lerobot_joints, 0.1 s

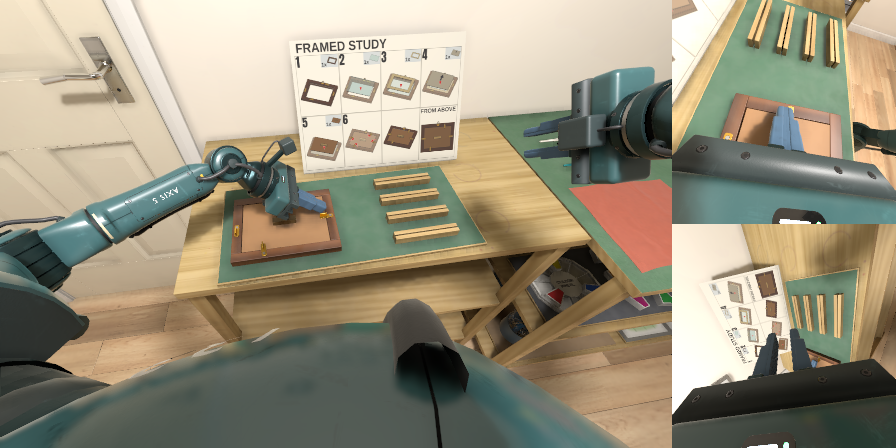R joints 76 61 -65 125 -118 67 132, 504 -178 272, 67 31 -68, -62 -27 -74, 18. L joints 37 47 -49 92 -89 50 -47, 515 149 49, 29 -71 -65, -92 -38 1, 0. Torso joints 396. Base. Head 13 51. Camera 104 17 518, 61 14 -78, 22 -97 0
{"right_j1.pos": 75.7, "right_j2.pos": 60.8, "right_j3.pos": -64.9, "right_j4.pos": 124.9, "right_j5.pos": -118.3, "right_j6.pos": 66.7, "right_j7.pos": 131.6, "right_grip.pos": 16, "left_j1.pos": 37.0, "left_j2.pos": 47.0, "left_j3.pos": -48.9, "left_j4.pos": 92.4, "left_j5.pos": -88.7, "left_j6.pos": 50.0, "left_j7.pos": -47.4, "left_grip.pos": 0, "t1.pos": 395.7, "forward.pos": 0.0, "left.pos": 0.0, "turn_left.pos": 0.0, "pan.pos": 13.0, "tilt.pos": 50.9}

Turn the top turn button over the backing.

{"right_j1.pos": 75.8, "right_j2.pos": 60.7, "right_j3.pos": -64.9, "right_j4.pos": 124.8, "right_j5.pos": -118.3, "right_j6.pos": 66.8, "right_j7.pos": 131.6, "right_grip.pos": 16, "left_j1.pos": 38.4, "left_j2.pos": 47.5, "left_j3.pos": -47.8, "left_j4.pos": 90.6, "left_j5.pos": -86.3, "left_j6.pos": 52.3, "left_j7.pos": -49.3, "left_grip.pos": 0, "t1.pos": 395.6, "forward.pos": -0.1, "left.pos": -0.1, "turn_left.pos": 0.0, "pan.pos": 12.9, "tilt.pos": 50.9}
